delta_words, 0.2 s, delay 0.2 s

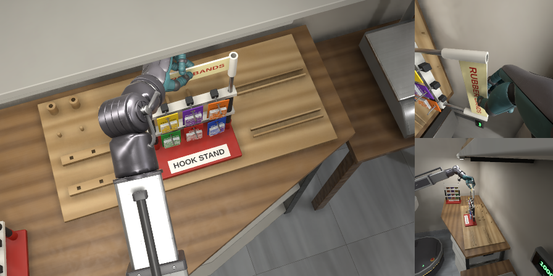R -34 943 511, 72 64 28, -35 -1 94, 0, tips 16 44 121, 22 58 121, 4 58 123, -9 31 78, -18 32 70. Camera 1324, 1 93 37, 100 -1 0

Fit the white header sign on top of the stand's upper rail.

R down 48 tipaway 0t501511495i499494498m500496498r500500499l500500500
